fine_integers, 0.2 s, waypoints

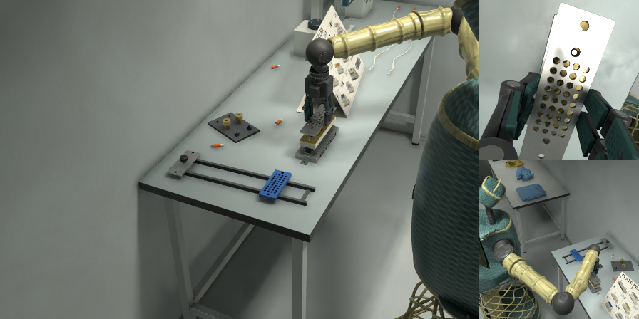R 616 -409 117, -1 0 -100, -100 0 1, 56. Base. Camera 13 1145 1140, 41 -70 -58, -88 -47 -5
61566,-40908,11706,22145,-22155,-53,5571,0,0,0

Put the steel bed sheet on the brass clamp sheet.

61628,-40881,11457,22152,-22157,-48,4687,-8,0,-3
